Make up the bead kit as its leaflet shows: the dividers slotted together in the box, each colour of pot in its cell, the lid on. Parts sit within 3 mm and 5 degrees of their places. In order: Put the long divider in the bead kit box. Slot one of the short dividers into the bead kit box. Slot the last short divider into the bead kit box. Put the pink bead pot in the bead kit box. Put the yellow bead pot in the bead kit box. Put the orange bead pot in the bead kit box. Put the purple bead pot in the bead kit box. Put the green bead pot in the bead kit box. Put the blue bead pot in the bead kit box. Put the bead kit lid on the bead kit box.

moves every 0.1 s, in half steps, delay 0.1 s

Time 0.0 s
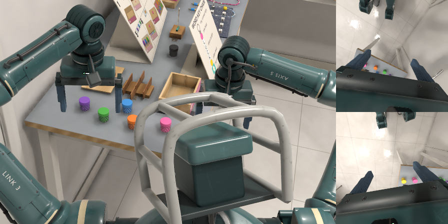C540 R544698475500600499400500496110e612655446 L466674459499600500400499497110e418640405

hold
R500496500 L500496500
R500484500e500484500 L500484500e500484500
R500466500e500466500 L500466500e500466500
R500452500e500454500 L500452500e500454500
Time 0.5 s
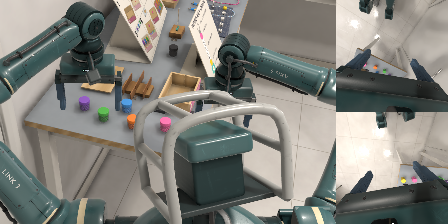C540 R544695475500600499400500497110e612654446 L466672459499600500400499497110e418639405

R500444500e497452500 L500444500e504452499
R500450500e499454498 L500450500e503454500
R500456500e500456500 L500454500e500456500
R500458500e500456500 L500458500e500456500
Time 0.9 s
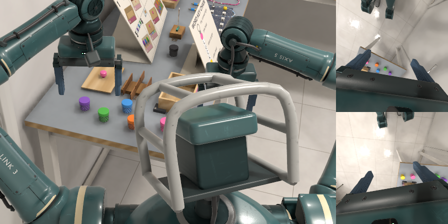C540 R544685475500600499400500496110e612645446 L466661459499600500400499497110e418629405

R500458500e500458500 L500458500e500456500
R500460500e500458500 L500460500e500458500
R500462500e500460500 L500462500e498460501
R500470500e503462500 L500470500e496462501
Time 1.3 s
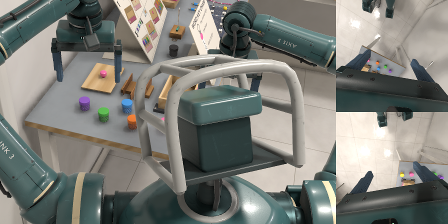C540 R544676475500600499400500497110e612636446 L466652459499600500400499497110e418620405

R500482500e504476502 L500484500e496474501
hold
hold
hold
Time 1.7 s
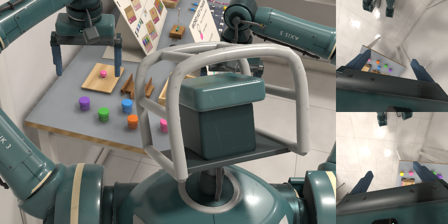C540 R544673475500600499400500497110e612630446 L466649459499600500400499497110e418615405

hold
hold
R500500500 B500499501
B501498503
B501496505
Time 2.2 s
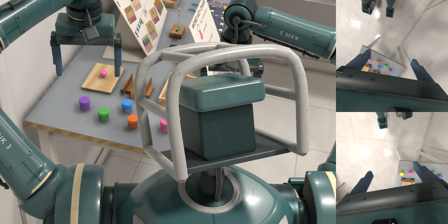C540 R544673475500600499400500496110e612631446 L466649459499600500400499497110e418615405

B502493508
B502491511
B503489514
B503488516
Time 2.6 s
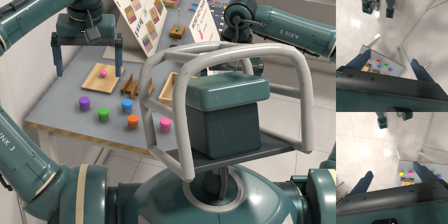C540 R544673476500600499400500494110e613631449 L467649458499600500400499494110e420615403

B504486518
B504483520
B505481523
B506480525
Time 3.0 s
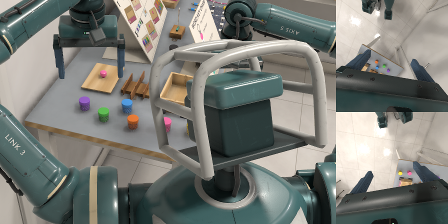C540 R545673479501600499401500489110e615631455 L468649457500600500401499489110e424615400

B506478528
B506476530
B507474532
B508473533
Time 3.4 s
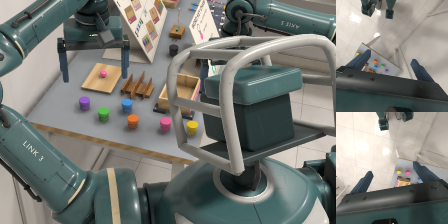C540 R545673483501600499402501481110e617631465 L470649455500600500402500481110e431615394

B508472535
B509470538
B509469540
B509468541
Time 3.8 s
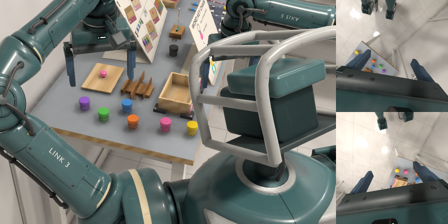C540 R545673489501600499404500471110e619631478 L474649453500600500404499471110e441615389

B510466543
B510465544
B511464545
B511463547
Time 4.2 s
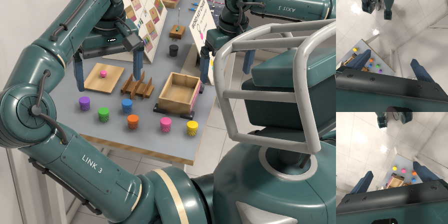C540 R545673495501600499409500460110e619631494 L478649451500600500408499460110e453615383

B511462548
B511461549
B512460550
B512459551
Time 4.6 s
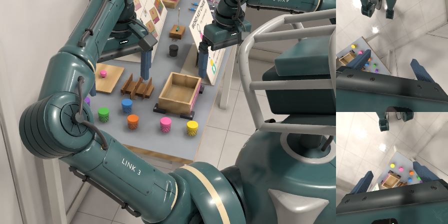C540 R543673502501600500415500447110e617631511 L483649450500600500415499448110e468615379

B512459551
B512459551
B513459553
B513459553
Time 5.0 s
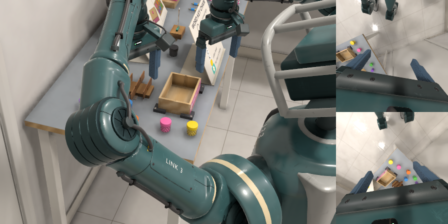C540 R540673510501600500424500435110e612631529 L489649449500600500424500435110e485615377

B513458553
B512457553
B512458553
B512459552
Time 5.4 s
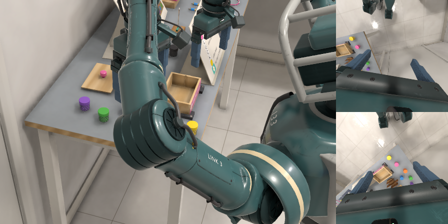C540 R536673517501600500435500424110e604631547 L495649449500600500435500424110e502615377

B513459553
B512459552
B512459551
B512460550
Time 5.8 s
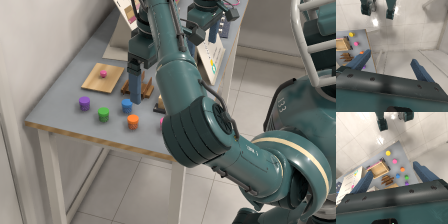C540 R531673523501600500447500415110e593631564 L501649449500600500447500415110e518615379

B512460550
B511461549
B511462548
B511464546
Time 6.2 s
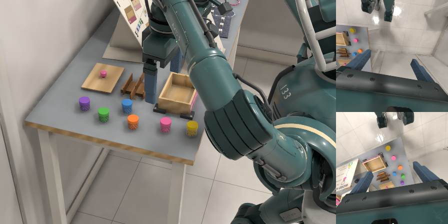C540 R525673529501600500460500408110e581631578 L506649451500600499460500408110e534615384

B511464545
B510465543
B510466542
B509468541
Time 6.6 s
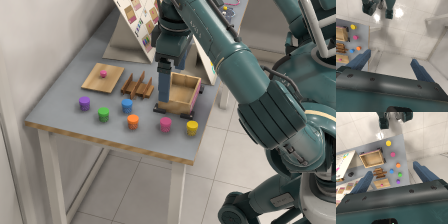C540 R520673533501600500472500404110e568631589 L510649454500600499472499404110e547615391

B509469540
B508470538
B508472535
B507473533
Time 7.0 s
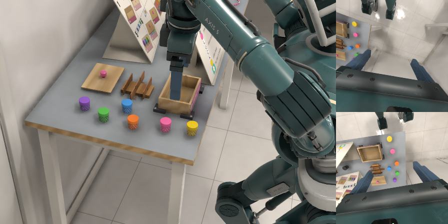C540 R514673536501600500484500401110e556631597 L514649456500600499483499401110e558615398

B507475531
B507477529
B506479527
B505480525
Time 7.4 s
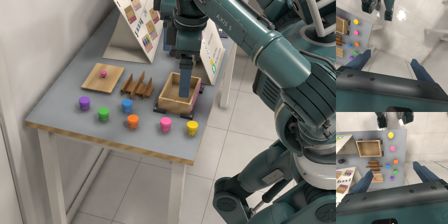C540 R510673538501600500493500400110e545631602 L517649458500600499493499400110e566615404

B505482522
B504484520
B504486517
B503488515
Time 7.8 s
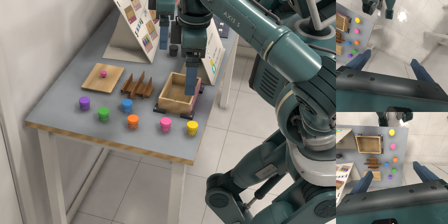C540 R506673539501600500499500400110e538631605 L519649460500600499499499400110e571615409

B503490512
B502492510
B501494508
B501496505
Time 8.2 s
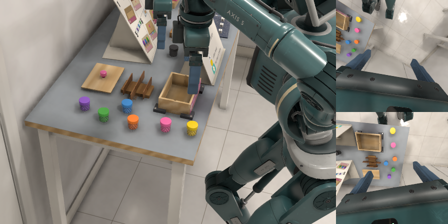C540 R504673539501600500503500400110e533631607 L520649461500600499503499400110e574615413

hold
hold
hold
hold
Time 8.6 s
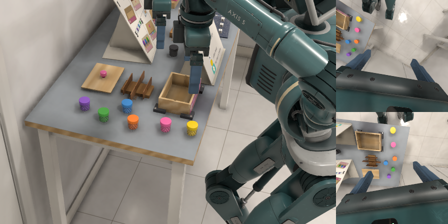C540 R504673539501600500504500400110e532631607 L520649461500600499504499400110e574615413

hold
hold
R495524516500520500460
R488552534500542500460
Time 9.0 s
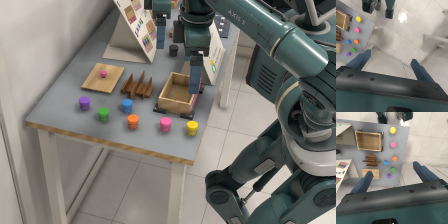C540 R504673539501600500503500400110e532631607 L520649461500600499504499400110e574615413

R483572547500556500460
R479580553500564500460
R479584555500568500460e512528543
R479586555498570501460e514524539
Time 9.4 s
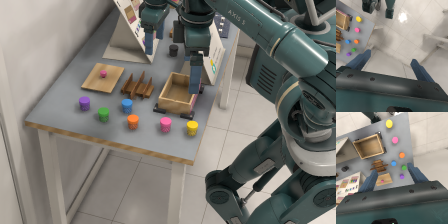C540 R500688549501600501462501408077e533636615 L520649461500600499504499400110e574615413

R480584554498568501460
R480584554500568500461
R479584555500568500500
R479584555500568500500
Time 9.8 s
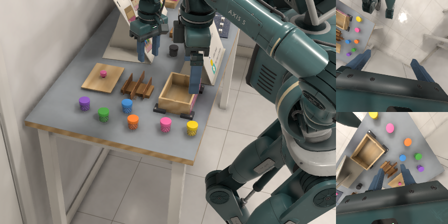C540 R496706561501600500422501437041e536642623 L520649461500600499504499400110e574615413

R479584555500568500500
R479582553500568500500
R483570545501568502500e506522515
R487556537501566502500e506514511
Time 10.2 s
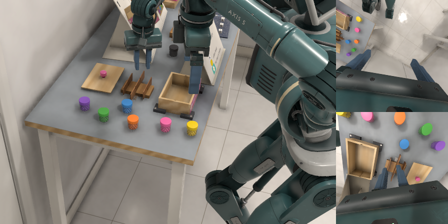C540 R491724572501600500402501482024e537650628 L520649461500600499504499400110e574615413

R486554538498558501500e507516512
R483560545498548501500
R485554543500534500500
R488542534500522500500
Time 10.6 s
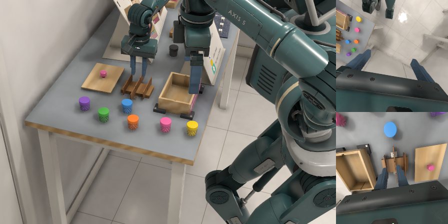C540 R488735580500600500402500521024e538654631 L520649461500600499504499400110e574615413

R491524522501512502500
hold
hold
hold
hold
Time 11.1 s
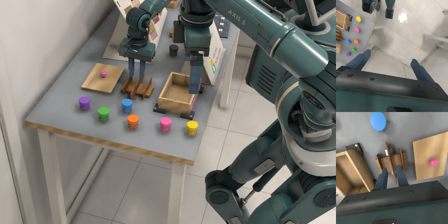C540 R487740584500600500404500528024e538657632 L520649461500600499504499400110e574615413

R500520497
R502540496
R502548496e493534500
R500540497e493536500
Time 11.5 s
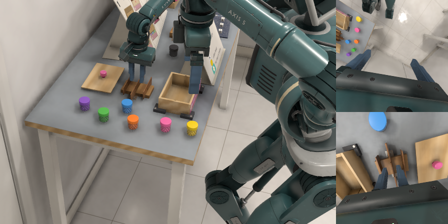C540 R487745583500600500404500528024e537658631 L520649461500600499504499400110e574615413

R500532500e493524498
R500522500
R500512500
R500504500
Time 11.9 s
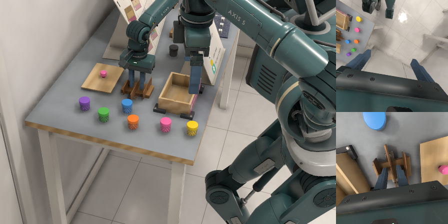C540 R487751583500600500404500528024e536663631 L520649461500600499504499400110e574615413

hold
R500500500500500500476
hold
hold
hold
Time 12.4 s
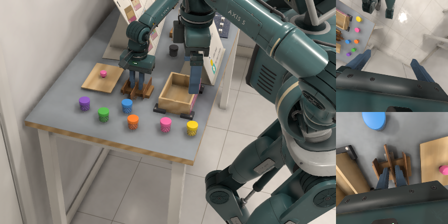C540 R487751583500600500404500528014e536664631 L520649461500600499504499400110e574615413

hold
hold
hold
hold
R500472500
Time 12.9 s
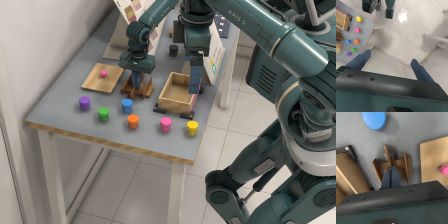C540 R487751583500600500404500528002e536664631 L520649461500600499504499400110e574615413

R502440499
R505416494
R515416484
R539442459
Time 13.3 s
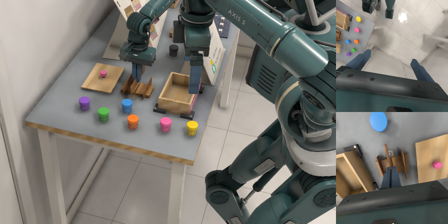C540 R487741583499600500404499528002e538660633 L520649461500600499504499400110e574615413

R564476435e497480492
R586496442e503482498
R598500465499500498500e519492516
R608504488e534502530
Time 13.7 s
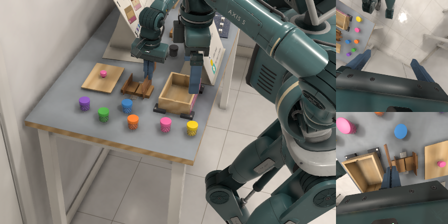C540 R499733573499600501404499528002e539655632 L520649461500600499504499400110e574615413

R604508503e539506533
R583518508
R558522507
R530518503
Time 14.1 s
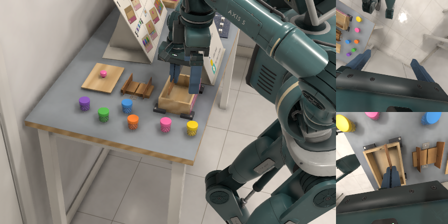C540 R520735572499600500404499528002e546656639 L520649461500600499504499400110e574615413

R510506500
hold
R500500500500498500500
hold
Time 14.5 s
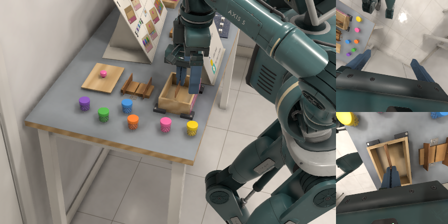C540 R524737572500600500404500528002e547657640 L520649461500600499504499400110e574615413

hold
R500504503
R500508503
R500516503
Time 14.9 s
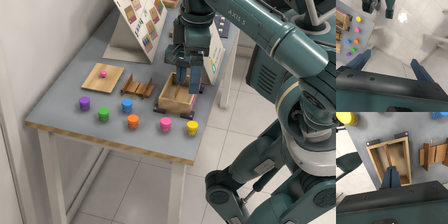C540 R524737573500600500404500527002e547658640 L520649461500600499504499400110e574615413

R500520500
R500522500
R500522500
R500526500e496522501
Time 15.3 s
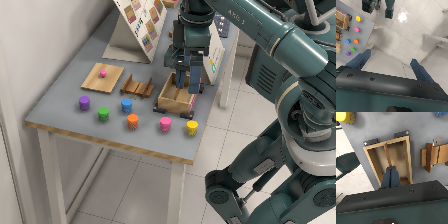C540 R524742573500600500404500527002e546659639 L520649461500600499504499400110e574615413

R500528500e496526501
R500528500
R500526500
R500526500
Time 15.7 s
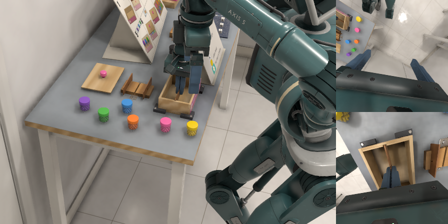C540 R524747573500600500404500527002e545663639 L520649461500600499504499400110e574615413

R500526500
R500516500
R500506500
hold
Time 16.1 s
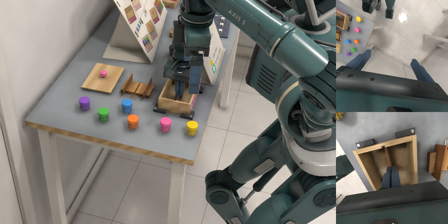C540 R524751573500600500404500527002e544665638 L520649461500600499504499400110e574615413

hold
R500502500500502500510
hold
hold
hold
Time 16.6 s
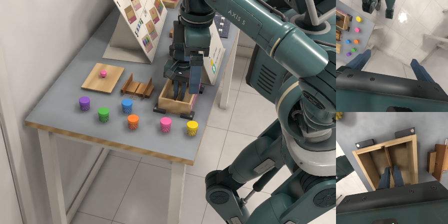C540 R524752573500600500404500528012e544666638 L520649461500600499504499400110e574615413

R500490500
R500472500
R500458500
R500452500
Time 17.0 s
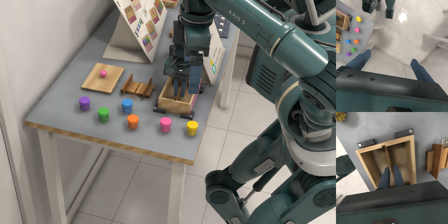C540 R524748573500600500404500528012e545665639 L520649461500600499504499400110e574615413

R489448506
R470444517
R448454531
R426476542e508488504
